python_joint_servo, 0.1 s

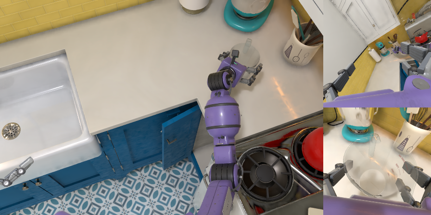R joints 44 39 19 68 -13 -63 -135, 673 -682 1008, 45 -72 -53, -84 -54 0, 128. L joints 50 75 20 126 -63 52 -24, 432 117 1490, 42 -90 -8, -84 -36 -40, 128. Torso joints 510. Camera 67 -109 2206, 40 -14 -91, -34 -94 0
right.servo_j([0.767, 0.679, 0.328, 1.187, -0.236, -1.104, -2.359])
right.gripper.move(0.128)
left.servo_j([0.865, 1.317, 0.345, 2.202, -1.100, 0.900, -0.419])
left.gripper.move(0.128)
torso.move(0.510)

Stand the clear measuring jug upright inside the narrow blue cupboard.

right.gripper.move(0.100)
